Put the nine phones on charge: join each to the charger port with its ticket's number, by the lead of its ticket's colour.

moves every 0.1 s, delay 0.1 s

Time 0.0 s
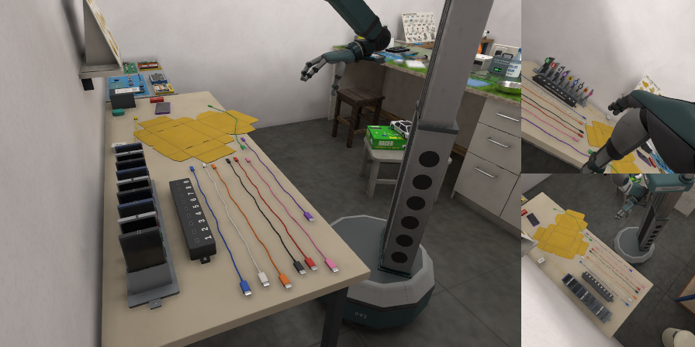C531 R548576508456589485414454480096t515488623i521606624m504606625e534480509

hold
Rm500498500
Ri498500500m500481499
Ri496500500m500456485
Ri495500500m501444462
Rm502457456
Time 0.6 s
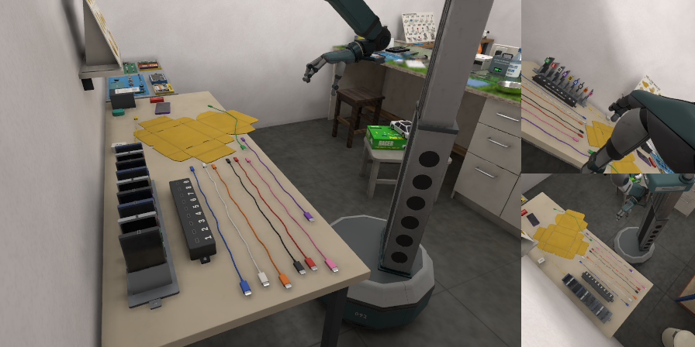C531 R548576508456589485414454480081t515488623i518606624m504563611e534480509

Ri498500500m502480467
Rm501495486
Rm501498493
Rm500500495
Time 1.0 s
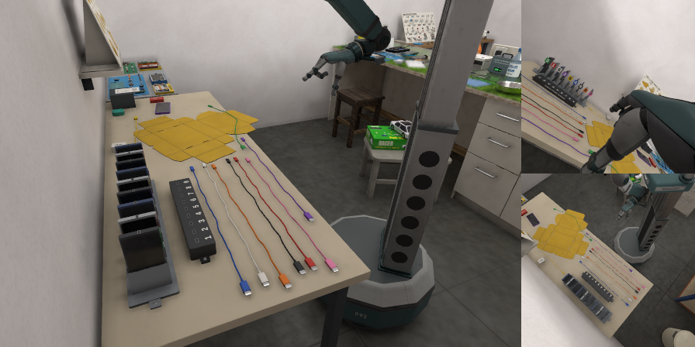C531 R548576508456589485414454480071t515488623i516605624m506543579e534480509

B503500499
B511500498
B522500495
B533500493
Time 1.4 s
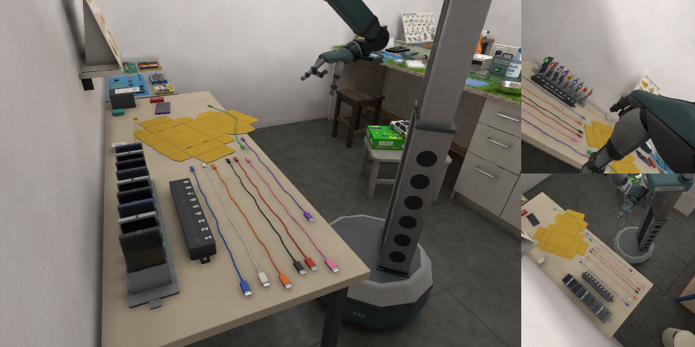C531 R544576510456588486414453481072t515488623i516605624m506543574e530480511

B542500490
B550499488
B557499487
B563499488
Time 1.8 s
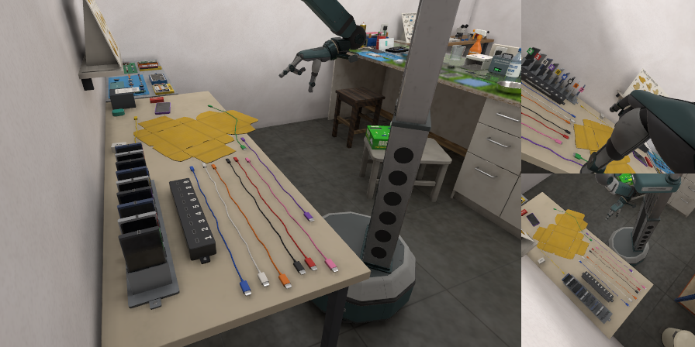C531 R524576521455588487413454484072t515488623i516605624m506543574e510480522

B566499487
B567499485
B567499486
B565499487
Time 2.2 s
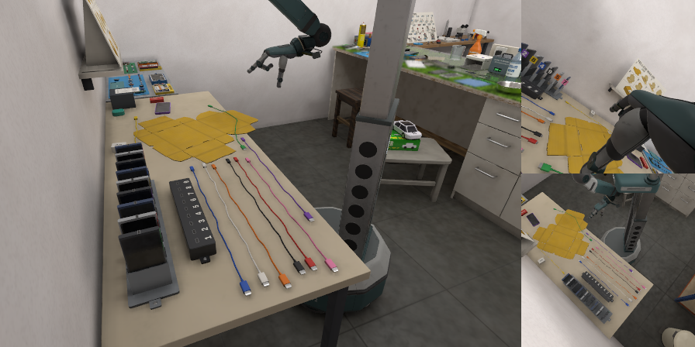C531 R500576534455589489412454487072t515488623i516605624m506543574e490480534

B561499487
B554499489
B547500491
B538500493
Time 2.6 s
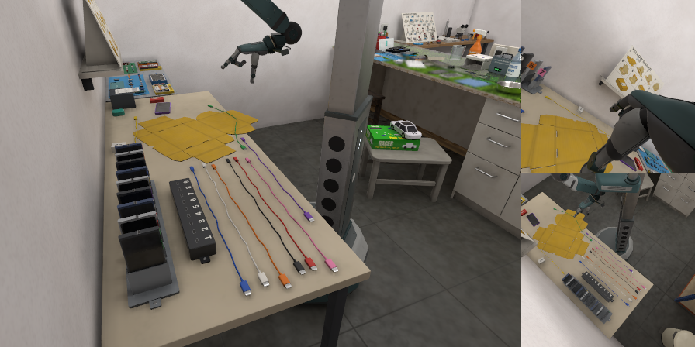C531 R477576549455589490412454491072t515488623i516605624m506543574e466480550

B529500493
B518500495
hold
B501500502
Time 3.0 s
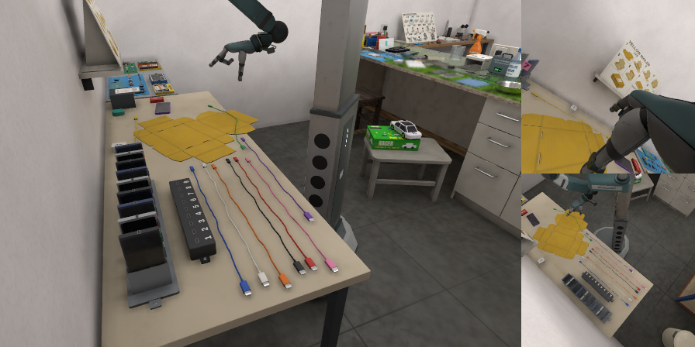C531 R467576555455589491412454492072t515488623i516605624m506543574e454480557

B500500506
B500500511
B500500516
B500500521
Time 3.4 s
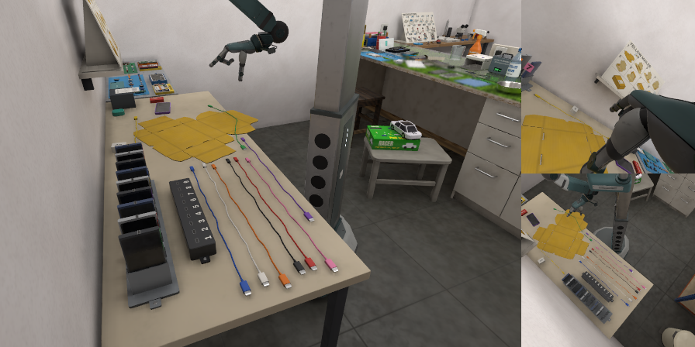C531 R467576553455589490412454489072t515488623i516605624m506543574e454480555

B500500526
B500500530
B500500535
B500500539
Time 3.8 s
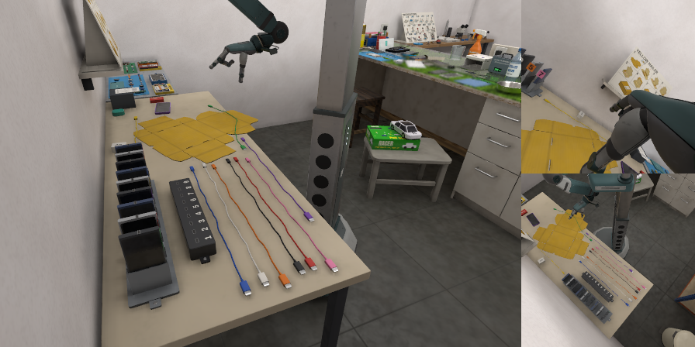C531 R469576546456589486413454483072t515488623i516605624m506543574e455480549

B500500543
B500500546
B500500551
B500500555
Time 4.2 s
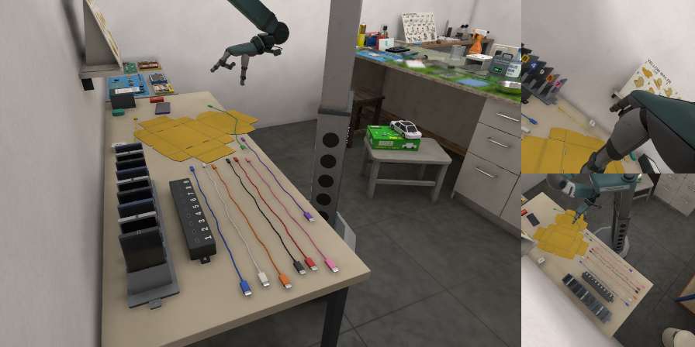C531 R472576534458589480417454470072t515488623i516605624m506543574e458480533

R500500499 B500500558
B500500561
B500500565
B500500569
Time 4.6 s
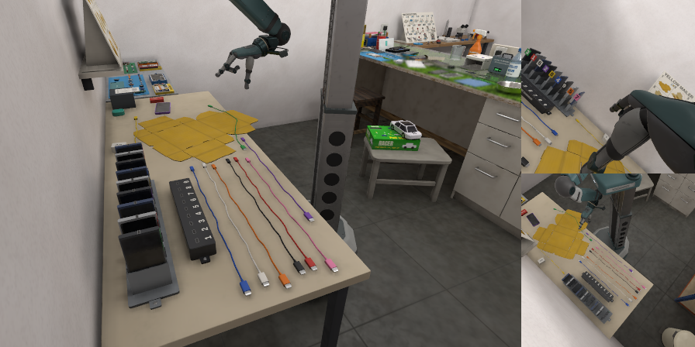C531 R478576520463589472424454455072t515488623i516605624m506543574e465480516

B500500571
B500500573
B500500576
B500500579
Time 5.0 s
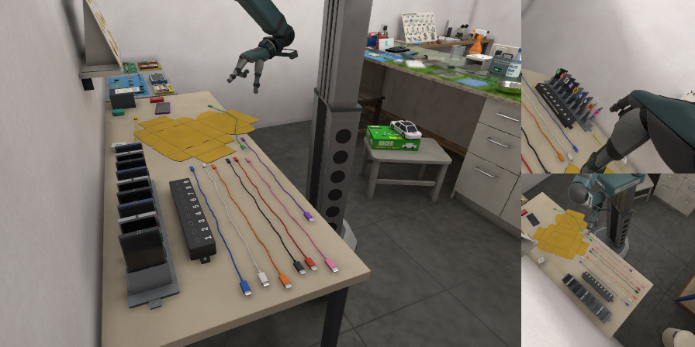C531 R489576505470589465436454439072t515488623i516605624m506543574e477480499

B500500581
B500500582
B500500584
B500500586
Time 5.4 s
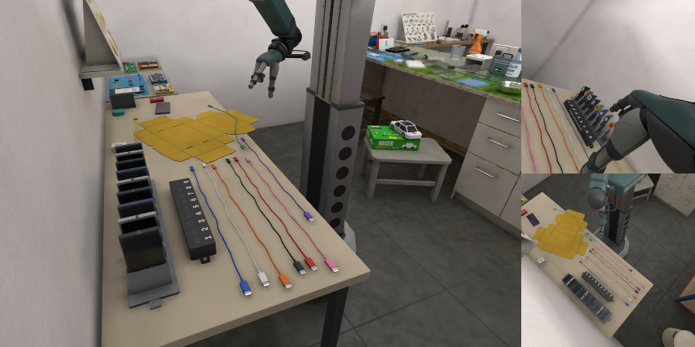C531 R503576493478589459450454427072t515488623i516605624m506543574e490480486

B500500587
B500500587
B500500587
B500500588
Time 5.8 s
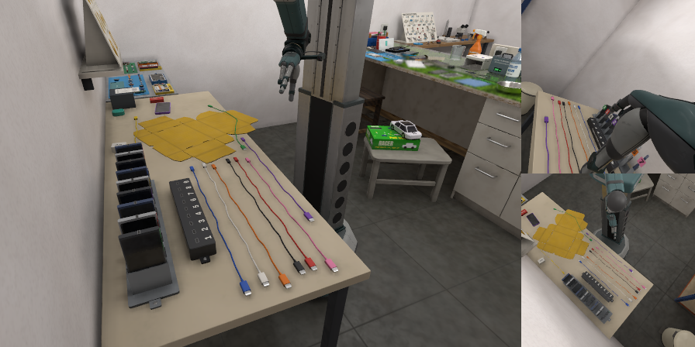C531 R525576482491589454474454415072t515488623i516605624m506543574e517480471

B500500588
B500500588
B500500587
B500500586
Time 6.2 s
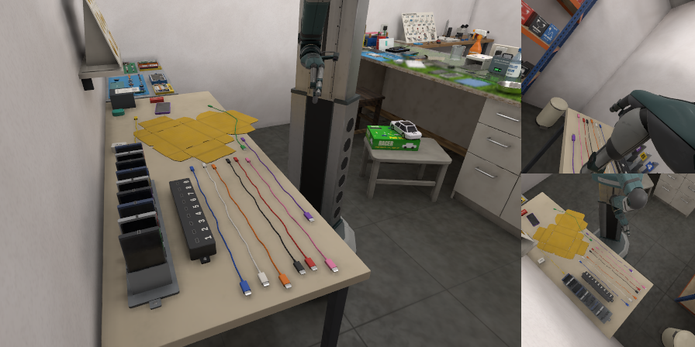C531 R546576478503589454497454411072t515488623i516605624m506543574e542480465

B500500585
B500500584
B500500583
B500500581
